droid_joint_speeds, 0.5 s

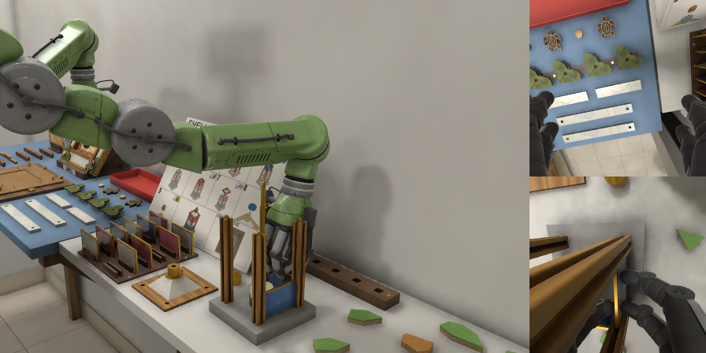R joints 4 34 21 34 132 126 120, 583 -245 79, -22 -4 -98, 96 20 -22, 6, tips 18 -12 147, 18 10 146, -18 10 146, -18 -12 147. L joints 36 -36 89 65 72 -162 126, 360 401 223, 0 0 -100, 0 -100 0, 126, tips 18 74 147, 18 -74 147, -18 -74 147, -18 74 147. Torso joints 839. Base. Camera 112 -1048 561, 45 84 -30, 88 -47 1

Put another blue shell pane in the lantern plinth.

[0.00, -0.03, 0.09, 0.00, -0.07, 0.11, -0.07, 0.90, 0.000, 0.000, 0.000, 0.000, 0.003, 0.000, 0.000, 0.003, 0.000, 0.000, 0.000, 0.000, 0.00, 0.00, 0.00, 0.00, 0.00, 0.00, 0.00, 0.00, 0.000, 0.000, 0.000, 0.000, 0.000, 0.000, 0.000, 0.000, 0.000, 0.000, 0.000, 0.000, 0.000, 0.000, 0.000, 0.000]
